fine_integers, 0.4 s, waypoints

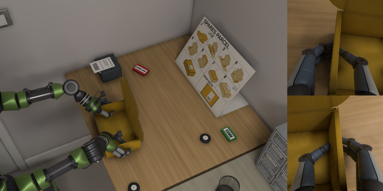R 602 -116 787, 66 -7 -75, -10 -99 0, 21, tips 0 -19 144, 12 19 146, -12 19 145. L 621 104 783, 70 -5 -71, -7 -100 0, 4, tips 0 10 143, 12 -11 145, -12 -12 145. Base. Camera 354 -854 2121, 26 57 -78, 91 -42 0
60239,-11582,78692,29012,-1462,10997,2058,0,-1883,14386,1152,1892,14566,-1151,1878,14546,62101,10398,78334,28748,-993,11891,438,0,977,14276,1151,-1148,14497,-1151,-1195,14471,0,0,0

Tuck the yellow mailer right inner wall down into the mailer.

60290,-11947,78504,29054,-1463,10930,516,0,-183,13780,1151,252,13946,-1151,378,14046,62058,10349,77785,28695,-1004,11953,0,0,116,13908,1151,-351,14211,-1152,-301,14171,-3,2,1
